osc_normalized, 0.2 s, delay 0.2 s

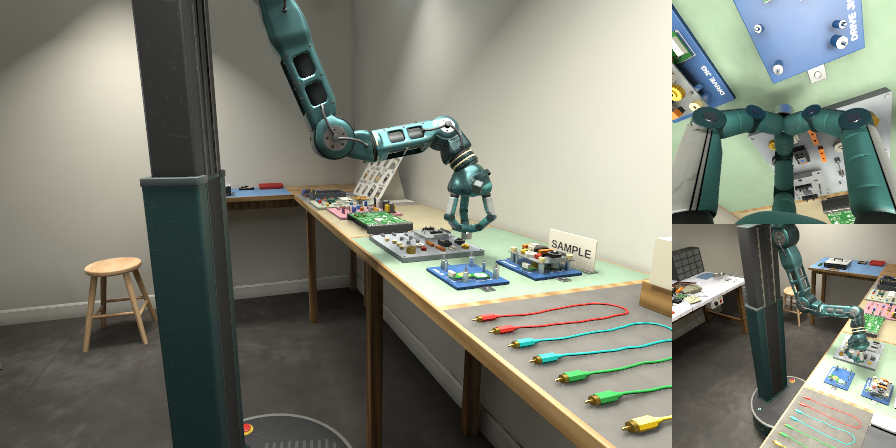R 514 10 66, 1 2 -100, -75 66 1, 0, tips 0 -8 136, 6 4 136, -7 4 136. Base. Camera 154 -867 277, 5 98 -20, 100 -6 -2

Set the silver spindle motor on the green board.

[-0.026, -0.227, -0.054, 0.008, -0.003, -0.310, 1.00, 0.000, 0.000, 0.000, 0.000, 0.000, 0.000, 0.000, 0.000, 0.000, 0.000, 0.000, 0.000]
